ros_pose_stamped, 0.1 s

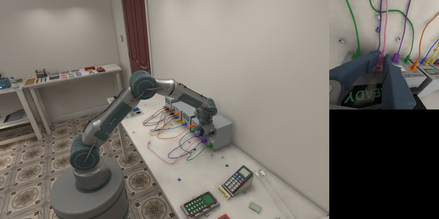R 678 -46 80, 11 31 -95, 4 95 31, 14. Base. Camera 43 -778 776, 41 78 -47, 87 -49 -5
pose: {position: {x: 0.6785, y: -0.0460, z: 0.0799}, orientation: {x: 0.027, y: 0.986, z: 0.157, w: 0.051}}
gripper: {position: 0.0141}
base: {forward: 0.0000, left: 0.0000, turn_left: 0.000}

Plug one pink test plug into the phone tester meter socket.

pose: {position: {x: 0.6849, y: -0.0459, z: 0.0807}, orientation: {x: 0.027, y: 0.986, z: 0.158, w: 0.052}}
gripper: {position: 0.0051}
base: {forward: -0.0001, left: -0.0002, turn_left: 0.000}
